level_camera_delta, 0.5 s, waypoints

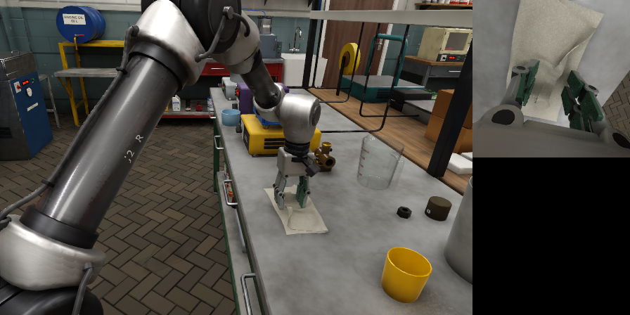R 163 454 700, 1 100 0, -99 1 -16, 50. Camera 1347, 1 43 90, 100 -3 0

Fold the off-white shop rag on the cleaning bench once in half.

R494468522500471500500
